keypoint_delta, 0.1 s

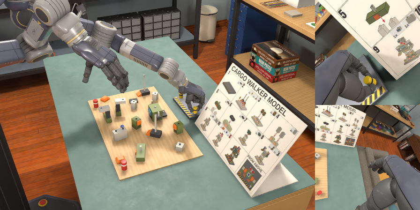R -150 503 809, 0 100 0, 97 0 -25, 96, tips 15 -12 123, 21 106 124, 4 106 125, -13 107 122, -28 104 102. L 155 872 1177, 2 100 1, -97 2 -23, 4, tips 15 -34 124, 15 -61 125, 7 -45 63, -10 -43 56, -22 -41 51. Base. Camera 914, 0 59 81, 100 1 0

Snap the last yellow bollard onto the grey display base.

L501503501504501500495501498t501486495i502514495m500501500r500501500l500500500 B500500500
